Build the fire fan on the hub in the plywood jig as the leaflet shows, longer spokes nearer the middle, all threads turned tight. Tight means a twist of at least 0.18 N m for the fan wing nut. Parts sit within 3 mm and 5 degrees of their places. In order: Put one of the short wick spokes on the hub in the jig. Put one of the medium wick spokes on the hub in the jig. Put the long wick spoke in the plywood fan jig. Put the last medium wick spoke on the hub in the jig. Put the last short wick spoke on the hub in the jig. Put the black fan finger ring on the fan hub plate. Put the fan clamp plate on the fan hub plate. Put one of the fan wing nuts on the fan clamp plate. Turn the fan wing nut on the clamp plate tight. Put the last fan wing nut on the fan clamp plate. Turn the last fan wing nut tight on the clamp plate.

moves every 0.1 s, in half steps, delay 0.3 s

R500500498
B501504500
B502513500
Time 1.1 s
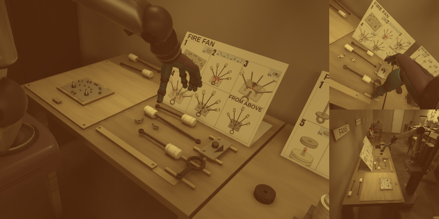C531 R517597433500600500565500576096t515488623i521606624m504606625r487607622l472604602e423507403

B504526500
B505540500
B507551501
R494498503 B509559501
B510563500
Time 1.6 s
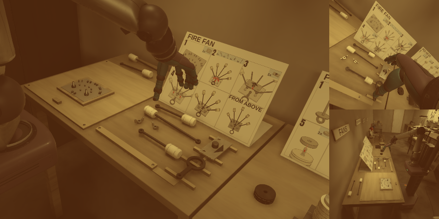C531 R513597438500600500565500576096t515488623i521606624m504606625r487607622l472604602e420507407

B509565500
B509564500
B508559501
B508552501
B506542501
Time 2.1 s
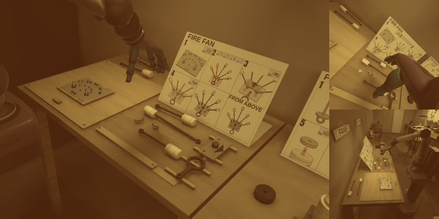C531 R491597463500600500565500576096t515488623i521606624m504606625r487607622l472604602e399507429

B504530500
B502516500
hold
hold
hold
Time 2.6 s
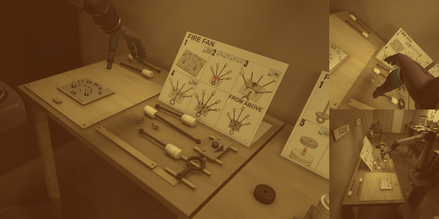C531 R476597480500600500565500576096t515488623i521606624m504606625r487607622l472604602e383507448

hold
hold
hold
hold
hold
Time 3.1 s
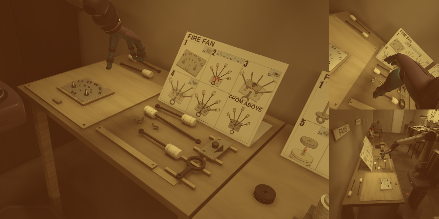C531 R476597480500600500565500576096t515488623i521606624m504606625r487607622l472604602e382507449

Rr500499500
Ri501500500m501500500r500480501l501492504
Ri502500500m502500500r501448487l503463506
Rr502436457l507439486
Ri502500500r502456447l507444457
Rr502484459l505472452
Rr501498485l501496470
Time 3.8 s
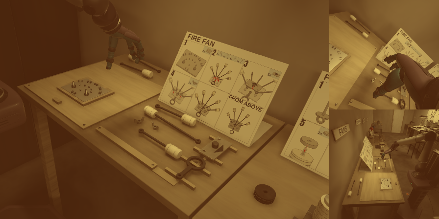C531 R476597480500600500565500576096t515488623i522605624m505606625r488570618l473582609e382507449

Rr500500498l500501493
R501502496t500505501i500493501m500494500r500500497l500500498
R515512483t500512501i500485501m500488500l500500498
R533524466t500512501i500486501m500488500
R557540443t500513500i500489500m500488500
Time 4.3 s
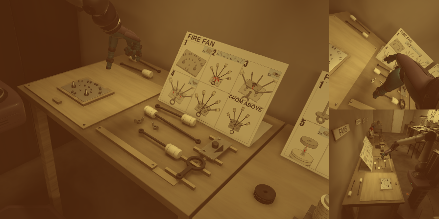C531 R476597480500600500565500576096t515488623i524605624m506606625r490539570l479539562e382507449

R578556424500502500500t500505500i500496500m500490500
R593566407t500506500i500496500m500495500
R602574399t500502500i500501500m501500500
R604576395t500508500i500498500m500499500r500501499
R606576394500502498500t500502500m500498500r500501500
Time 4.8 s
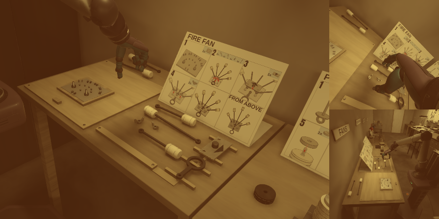C531 R485603472500600500565500576070t515504624i524588626m506588625r490540566l479539559e390508450

R605576392t500506500i500497500m500496500r500500499
R604576395t500499500i500499500m500498500r500500501
R597576402500502498500
R586576412
R565580432
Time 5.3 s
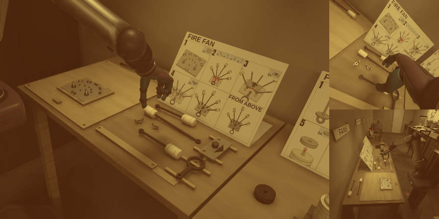C531 R505617452500600500566501575061t515510624i524586626m506586625r490540566l479539559e415517445

R542582452
R522576474
R508562488
R502540498
hold
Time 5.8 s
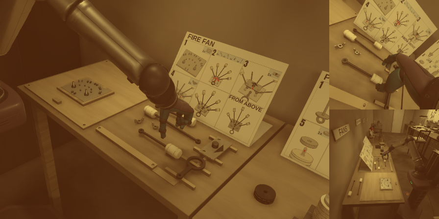C531 R519633437500600500566501575062t515508624i524585626m506585625r490540567l479539559e433531436

R498508498500502500500
hold
hold
hold
hold
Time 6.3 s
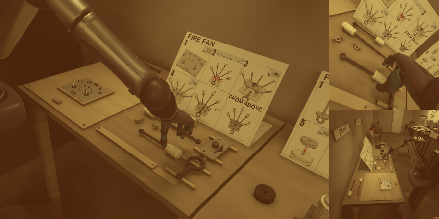C531 R520640436500600500567500575062t515508624i524585626m506585625r490540567l479539559e437535434

hold
hold
R496496501
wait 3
R496524501t500506500i500495500m500494500
R496550499t500512500i500489500m500488500
R496562499t500512500i500489500m500488500
R498552500t500511500i500488500m500488500
R498532500t500510500i500487500m500488500
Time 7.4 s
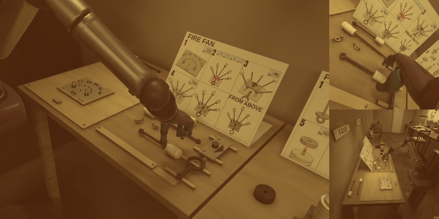C531 R520641436500600499567500574057t515511624i524583626m506583625r490540567l479539559e437535434

Rt500509500i500494500m500495500
Rt500503500i500494500m500494500
Rt501508498i499495498m500496498r500500498l500500499
Rt502518495i498489497m500490496r500500497l500500497
Rt502526491i498487495m500488494l501500497
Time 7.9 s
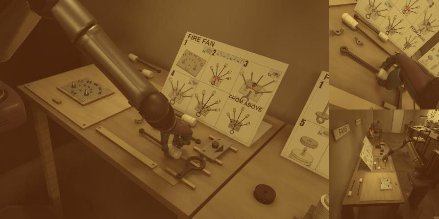C531 R520649436500600500567500574029t515524625i524568626m506568626r490540567l479539559e440539432

Ri499488496r500500497
Rt502527491i499486496m499487495r500500497l501501498
R498494500t502528491i498485496m499486495l501500498
R498474500r500500497l500500498
R498446500t503527491r500500497l500500498
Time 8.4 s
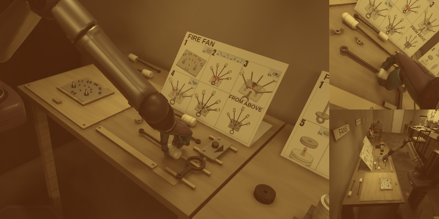C531 R520649436500600500567500574026t515525624i524566625m507566625r490540563l479539556e440540431

R495408505500496500500t503525492i498487496m499487495l500500498
R484384515500492500500t503524493m499488496r500501497l500501498e454446530
R461392545500476500500t502523493i499488497m499489496l500501498e451444533
R434420578500458500500t502522494e451448533
R413454604500442500500t502521494i499489497m500490496r499501499l500501499e456456528
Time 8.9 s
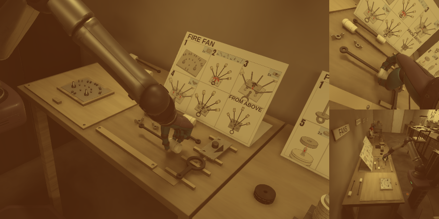C531 R519641436500600500566500575026t515525624i523566625m506566625r490540559l479540553e438537433

R401478621500434500500e462464529
R396490628500430500500t502520494r499501499l500501499
R393496630500428502500m499491497r500501499
R393498630502428502500i499490497
R393498630502428502500t502521494m499490496r500501499
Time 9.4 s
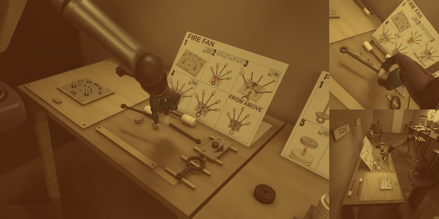C531 R507629453500600499541500591026t515525624i524566626m506566625r490542557l478541551e429527439

R392498628502428502500i498489497m500490496
R392498628500428500500
R393498630500428500500
R393498630500428500500
R392496628500428500500t502522494
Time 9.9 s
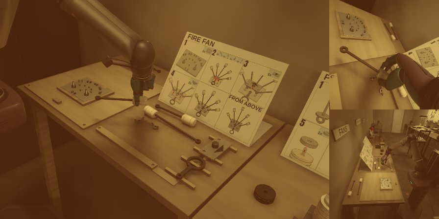C531 R487629478500600500494500600026t515525624i524566626m506566625r490543556l478542551e424523445

R392498628500428500500
R392498628500428500500e498506559
R392498628500428502500e501510565
R392498628500428502500
R392498628500430502500
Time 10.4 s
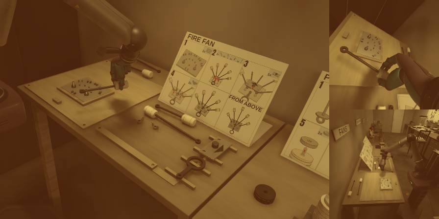C531 R468629503501600500449501586026t515525624i523566626m506566625r490543556l478542550e422521453

R392498628500430500500
R394498628500430500500
R394498628502428500500
R394498628502428500500
R394498628502428500500
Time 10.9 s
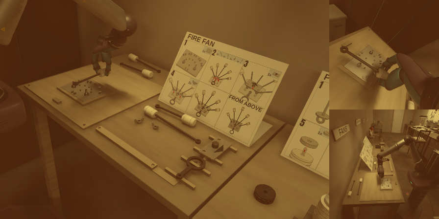C531 R448629529500600500415501553026t515525624i523566626m506566625r490543556l478542550e423524466

R394502626500430500500
R402514616500436500500e487564614
R416530600500446500500e484568608
R441552569500462500500
R466568538500478500500
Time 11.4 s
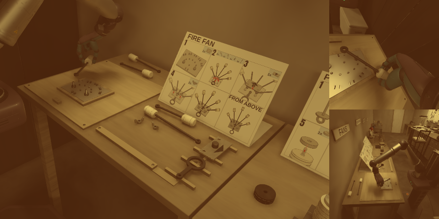C531 R429629554500600500400500508026t515525624i523566626m506566625r490543556l478542550e424532484

R484570515
R494562503502496500500
R498540498
R500522498
hold
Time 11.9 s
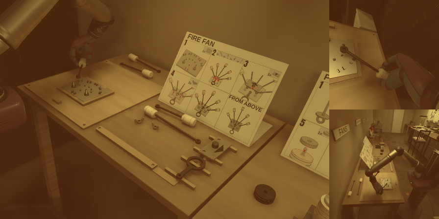C531 R419639566500600500401500486026t515525624i523566626m506566625r490543556l478542550e424544500

hold
hold
hold
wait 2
R501498496
hold
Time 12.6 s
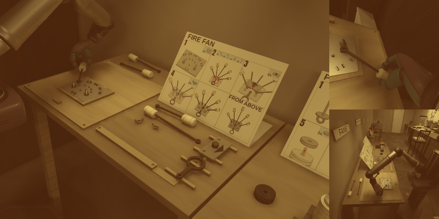C531 R419643566500600500401501486026t515525624i523566626m506566625r490543556l478542550e424546501

R503498495
R501498496
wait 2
Rt501521494i499489497l501498502
hold
Rl501498502
Rl501498502
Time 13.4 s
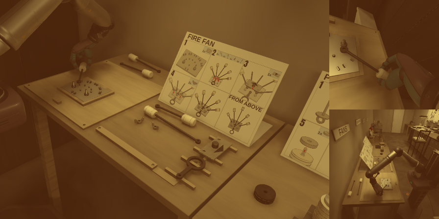C531 R420643565500600500401500486026t515525624i523566626m506566625r490543556l478542551e425546501

Rt502521494
Rl502499502
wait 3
R499500494500498498500
R498502490499496496500
R498506490
R499508492
R499510496
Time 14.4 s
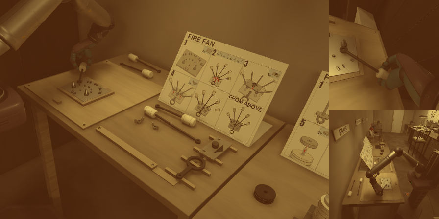C531 R420643565501600500401501486026t515525624i524566626m506566625r490543556l480538554e425546501

R499510496
R499510496
R499508496
R499506496
R500504498
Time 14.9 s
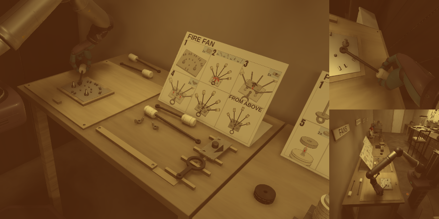C531 R419645565502600500401502484026t515525624i524566626m506566625r490543556l480538554e424546501

hold
hold
hold
Rt501516496i499492498m500492497l500500501
Rt500505499i500497499m500497499l499500500
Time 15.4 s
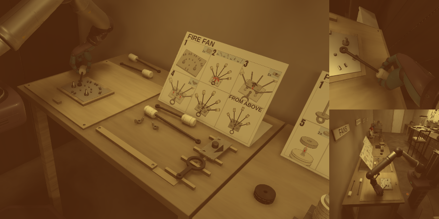C531 R419647564502600500401502484026t515525624i524566626m506566625r490543556l480538554e425547502

Rt500499500i500501500m500501500l501500500
R502492498t500497500i500503500m500503500l501500500
R502470500t500496500i500505500m500505500l501500500
R507442503500502500500t500492500i500511500m500511500r500499504l500500503
R516410511498510502500t500494500i500508500m500508500r500499503
R526392522499522504500t500498500r500498507
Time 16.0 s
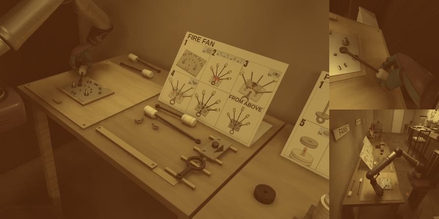C531 R419647564502600500401502484031t515522624i524568626m507568626r490543556l479538554e425547502

R543408535499544508500r500499504l500500502
R553442546498564511500i500499500
R562472554498578514500r500500502
R565490558500584514500r500500502l500501501
R565494558502586514500r500500502
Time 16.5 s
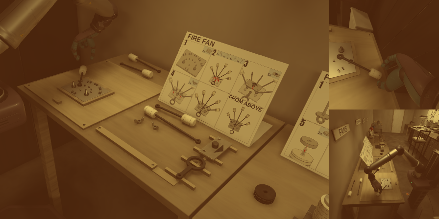C531 R423631568500600499400500498045t515517624i524577626m507577626r490541562l479538558e424543498

R562496556504586513500r500500502
R561496557506588513500l501500501e513496482
R558498555508588513500r500500502
R554498556510588510500
R552498554512588510500
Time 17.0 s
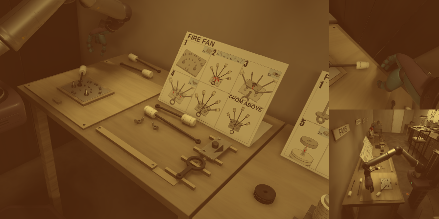C531 R435629580491600502414491550044t515517624i524576626m507577626r490541565l478539559e429545496

R550498554512588508500
R550498554514588508500
R548498555513588506500
R550498554515588504500
R550500556514588502500
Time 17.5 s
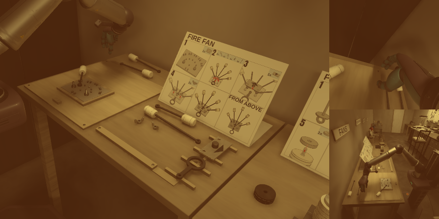C531 R446628591488598515457481588044t515517624i524576626m507577626r490541566l479539560e429543492

R553500558516588501500
R555502559516588499500
R559502561516588497500
R557504561515584495500
R555506558515578493500e430526585
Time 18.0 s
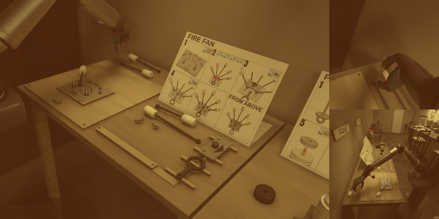C531 R456628603497596529512472595044t515517624i524576626m507577626r490541566l479539560e427540493

R551522550513564492500e443542583
R546538543509550492500e466558573
R538550530505532495500
R530550519
R518536509
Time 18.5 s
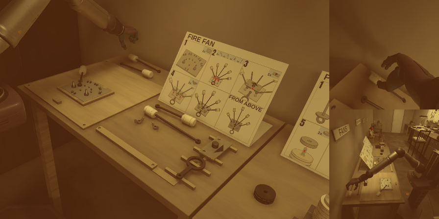C531 R468630614516593534556463574044t515517624i524576626m507577626r490541566l479539560e417544505

hold
hold
R500502498500500498500
hold
hold
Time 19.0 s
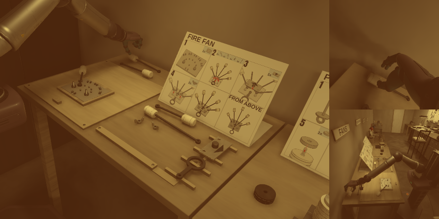C531 R473638618520592534563461567044t515517624i524576626m507577626r490541566l479539560e417553512

hold
hold
R501512496m500499500
R501528496
R501542496
R502546498
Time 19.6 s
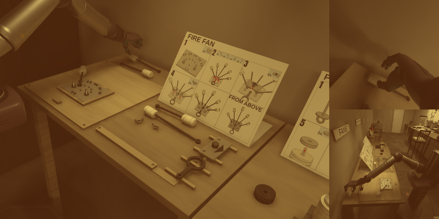C531 R473638618521592533563461567044t515517624i524576626m507577626r490541566l479539560e417553512

R502540498
R500534498
R499520496
hold
hold
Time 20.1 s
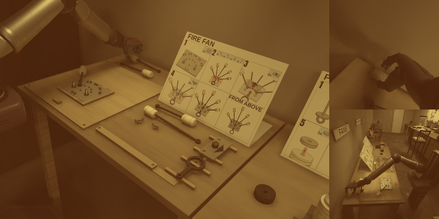C531 R473646618521592533563461567044t515517624i524576626m507576625r490541566l479539560e420557513

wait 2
Rt500506500i500493500m500494500
Rt500512500i500487500m500488500
Rt500512500m500488500
Rt500504500m500494500
Rt500505499i499496499m499498499
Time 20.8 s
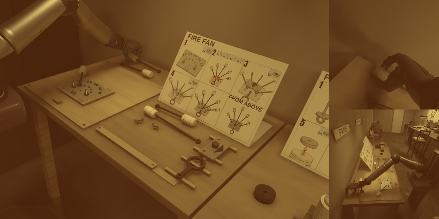C531 R473648618521592533563461567042t515518624i524575626m507575626r490541566l479539560e421559513

Rt501515496i498492497m499494497r500500497l500501498
Rt502524492i498489496m499490495l501500497
Rt502521493m500491496r500500497
Rt502522494i499488497m500490497r500500497l501500497
Rt503524493i498487496m500489496r500500497
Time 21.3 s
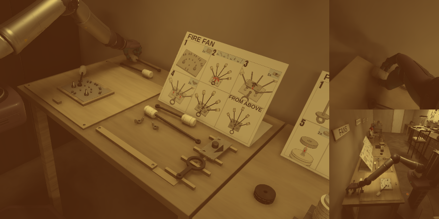C531 R473648618521592533563461567027t515524625i524566626m506567626r490541566l479539559e421559513

Rt503525492l500500497
Rt503524493r500500497l500500498
Rt503523493l500500498
R500494498t502522494i499488497m499490497r500501497l500501498
R497474496t502521494
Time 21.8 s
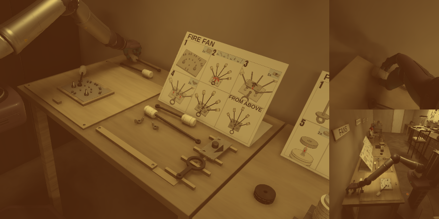C531 R473648618521592533563461567026t515525624i524566626m507566625r490540561l479539554e421559513

R493446495500502500500i499489497r500501498
R484410489500506500500t502520494m499491496l500501499
R472388478500512498500t502519495i498490497r499501499
R451398454498532498500m500492497r499501499l500501499
R434426426498554498500l500501499
R424460402496572499500t502519495r500501499
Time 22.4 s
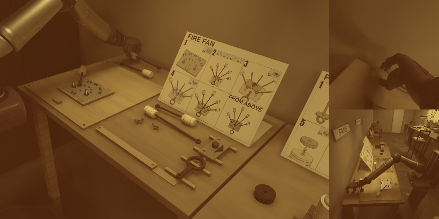C531 R473642618521592533563461567026t515525624i524565626m506566626r490541557l479540552e418555513

R424482387494582499500
R426494379492584499500
R430498374492586499500
R428500375492586499500
R424504377492586499500
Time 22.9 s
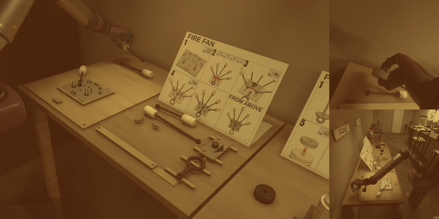C531 R462628605532592524581461543026t515525624i524565626m507566625r490543556l478542551e403539510

R424512387492580501500
R428526403492572501500
R447548430494554501500
R472566458496534501500
R491572481496518501500
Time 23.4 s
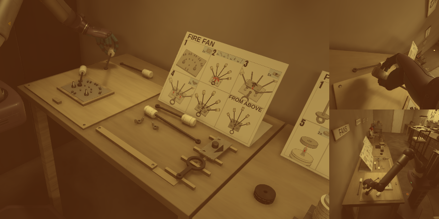C531 R448628582538592501592462495026t515525624i524565626m507566625r490543556l478542551e393536511

R503564491498508500500
R504542497
hold
hold
hold
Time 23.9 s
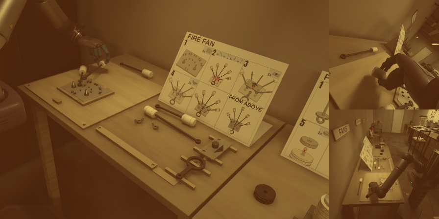C531 R442639573536592489589462474026t515525624i524565626m507566625r490543556l478542551e392543517

hold
Rl501498502
hold
Rl501498502
Rl501498502
Rl502498502
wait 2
